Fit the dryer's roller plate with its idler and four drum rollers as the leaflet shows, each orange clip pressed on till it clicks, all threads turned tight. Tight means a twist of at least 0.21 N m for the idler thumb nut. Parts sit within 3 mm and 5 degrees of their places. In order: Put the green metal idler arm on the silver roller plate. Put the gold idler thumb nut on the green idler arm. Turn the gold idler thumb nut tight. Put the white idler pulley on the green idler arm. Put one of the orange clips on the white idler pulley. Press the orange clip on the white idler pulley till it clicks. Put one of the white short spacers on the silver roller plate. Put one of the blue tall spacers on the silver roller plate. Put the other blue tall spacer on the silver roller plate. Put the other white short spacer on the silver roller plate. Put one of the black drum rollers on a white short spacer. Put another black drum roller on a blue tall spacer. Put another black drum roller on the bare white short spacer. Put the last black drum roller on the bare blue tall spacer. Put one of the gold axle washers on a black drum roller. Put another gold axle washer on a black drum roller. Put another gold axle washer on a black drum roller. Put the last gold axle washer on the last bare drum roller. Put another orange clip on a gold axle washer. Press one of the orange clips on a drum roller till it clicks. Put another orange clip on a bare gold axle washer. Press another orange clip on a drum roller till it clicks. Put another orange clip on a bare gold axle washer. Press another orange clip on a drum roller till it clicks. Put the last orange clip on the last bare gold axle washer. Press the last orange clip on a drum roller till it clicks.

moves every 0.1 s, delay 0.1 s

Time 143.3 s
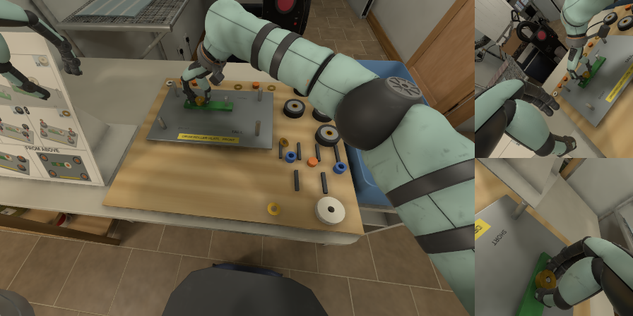C559 R471586348501600500408501540024t513520604i518557605m503556605e546545290 L435540306500600500470500405042t512488604i517434605m503433605e371519241 E507542

R500498498500550501500t501510498i500493498m500497499
R500498499500551501500t502521493i499486495m501493497
R501498499500552500500t503527490i499482493m501490496
R502497499501552500500
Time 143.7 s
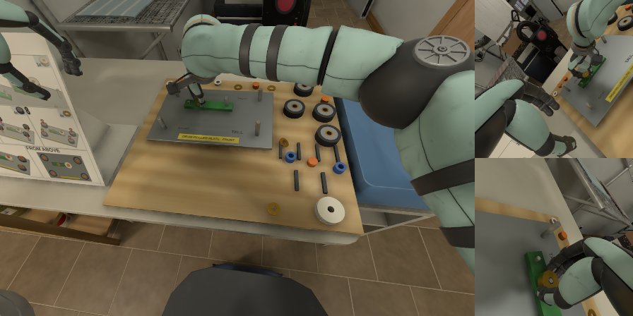C559 R470587348500600499461501592019t513523604i518555605m503556605e545534289 L435540306500600500470500405042t512488604i517434605m503433605e371519242 E507542

R502497499501538499500t502524491i499483494m500489496
R502497499501517499500
Rt501520493i499486495m500490497
Rt502523491i498485494
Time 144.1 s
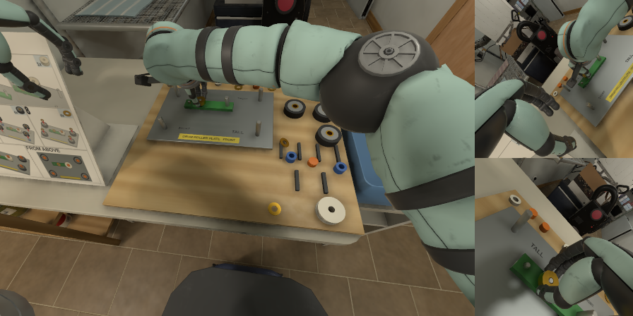C559 R471587348500600500514500599018t513524604i519554605m503555605e532531285 L435540306500600500470500405042t512488604i517434605m503433605e372519242 E507542

Rm501490496
R502497498t500512497i499492498m500495498
Rt499500500i501500500m500500499
Rt500499500i501501500m500501500
